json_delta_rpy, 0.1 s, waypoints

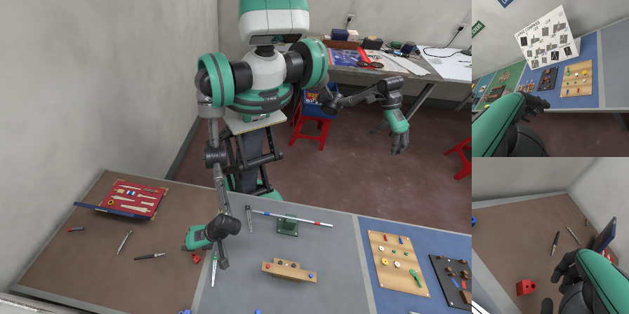R 426 -431 862, -9 2 -100, -31 -95 1, 13, tips 17 27 107, 17 66 108, 6 43 74, -10 41 66, -21 39 59. L 397 358 1086, 1 0 -100, -100 0 -1, 96, tips 15 12 123, 21 -106 124, 4 -106 125, -13 -107 122, -28 -104 102. Base. Camera 711 -427 1659, -61 28 -74, 40 92 2

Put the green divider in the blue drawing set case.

{"right": {"position": {"x": 56.5, "y": 43.3, "z": -47.8}, "rotation": {"roll": -1.2, "pitch": -4.8, "yaw": -4.9}, "grip": 0.14, "thumb": {"thumb_x": 0.1, "thumb_y": 0.1, "thumb_z": 0.0}, "index": {"index_x": -0.1, "index_y": 0.7, "index_z": -0.1}, "middle": {"middle_x": 0.0, "middle_y": 0.1, "middle_z": -1.1}, "little": {"little_x": -0.5, "little_y": 0.3, "little_z": 0.0}}, "left": {"position": {"x": -0.5, "y": 0.0, "z": 0.2}, "rotation": {"roll": 0.0, "pitch": 0.4, "yaw": -0.1}}, "base": {"forward": 0.0, "left": 0.1, "turn_left": 0.0}}
